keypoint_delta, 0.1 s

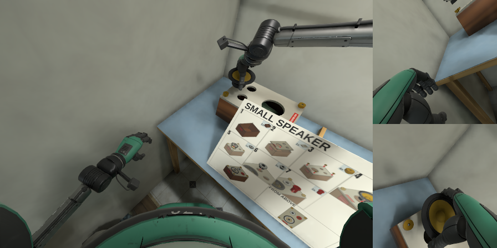R 207 358 475, -1 100 -5, 27 5 96, 96, tips 1 13 125, 22 131 108, 4 129 111, -13 128 108, -30 123 86. L -177 534 262, 15 91 39, -34 41 -84, 46, tips 15 -17 124, 21 -77 125, 4 -77 125, -13 -77 121, -27 -79 109. Base. Head 0 50. Camera 571, -1 81 59, 100 1 0

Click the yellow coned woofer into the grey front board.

R523499486509500508497499492t503526499i498491506m500494503r500496502l500500499 L500500500498502495501498503t500500500i500499501m501500500r500500500l500500500 B500500500
